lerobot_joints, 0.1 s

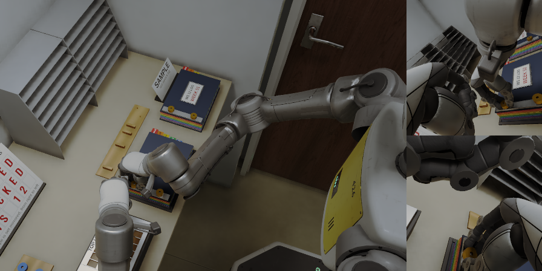R joints 45 18 -59 99 11 -99 83, 634 -10 66, 0 0 -100, 97 -25 -1, 12, tips 16 36 134, 26 65 135, 6 64 134, -12 47 60. L joints 82 62 -109 106 -12 -1 98, 618 90 160, 13 -23 -96, -49 83 -27, 0, tips 25 -69 94, 24 -58 110, 6 -43 69, -11 -41 63. Torso joints 777. Base. Camera 346 483 1128, 12 -56 -82, -95 -31 8
{"right_j1.pos": 45.1, "right_j2.pos": 17.7, "right_j3.pos": -59.4, "right_j4.pos": 99.3, "right_j5.pos": 11.1, "right_j6.pos": -98.6, "right_j7.pos": 83.4, "right_grip.pos": 12, "right_thumb_x.pos": 16.2, "right_thumb_y.pos": 36.1, "right_thumb_z.pos": 133.5, "right_index_x.pos": 26.1, "right_index_y.pos": 64.8, "right_index_z.pos": 135.5, "right_middle_x.pos": 6.3, "right_middle_y.pos": 64.4, "right_middle_z.pos": 134.4, "right_ring_x.pos": -11.6, "right_ring_y.pos": 47.0, "right_ring_z.pos": 60.2, "left_j1.pos": 82.1, "left_j2.pos": 61.8, "left_j3.pos": -109.5, "left_j4.pos": 106.3, "left_j5.pos": -12.1, "left_j6.pos": -0.8, "left_j7.pos": 98.4, "left_grip.pos": 0, "left_thumb_x.pos": 25.3, "left_thumb_y.pos": -68.9, "left_thumb_z.pos": 94.0, "left_index_x.pos": 23.9, "left_index_y.pos": -58.4, "left_index_z.pos": 110.3, "left_middle_x.pos": 5.8, "left_middle_y.pos": -43.3, "left_middle_z.pos": 69.4, "left_ring_x.pos": -10.9, "left_ring_y.pos": -41.1, "left_ring_z.pos": 63.0, "t1.pos": 776.7, "forward.pos": 0.0, "left.pos": 0.0, "turn_left.pos": 0.0}

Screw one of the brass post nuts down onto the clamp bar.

{"right_j1.pos": 45.1, "right_j2.pos": 17.5, "right_j3.pos": -59.6, "right_j4.pos": 99.2, "right_j5.pos": 10.6, "right_j6.pos": -98.9, "right_j7.pos": 83.7, "right_grip.pos": 0, "right_thumb_x.pos": 18.2, "right_thumb_y.pos": 59.0, "right_thumb_z.pos": 124.5, "right_index_x.pos": 22.9, "right_index_y.pos": 50.9, "right_index_z.pos": 130.4, "right_middle_x.pos": 6.2, "right_middle_y.pos": 56.4, "right_middle_z.pos": 131.4, "right_ring_x.pos": -11.6, "right_ring_y.pos": 47.1, "right_ring_z.pos": 60.2, "left_j1.pos": 82.0, "left_j2.pos": 61.8, "left_j3.pos": -109.4, "left_j4.pos": 106.3, "left_j5.pos": -12.1, "left_j6.pos": -0.8, "left_j7.pos": 98.4, "left_grip.pos": 0, "left_thumb_x.pos": 24.2, "left_thumb_y.pos": -67.0, "left_thumb_z.pos": 103.2, "left_index_x.pos": 23.0, "left_index_y.pos": -50.1, "left_index_z.pos": 75.4, "left_middle_x.pos": 5.9, "left_middle_y.pos": -43.1, "left_middle_z.pos": 69.3, "left_ring_x.pos": -10.9, "left_ring_y.pos": -41.1, "left_ring_z.pos": 63.0, "t1.pos": 776.8, "forward.pos": -0.1, "left.pos": 0.0, "turn_left.pos": 0.0}
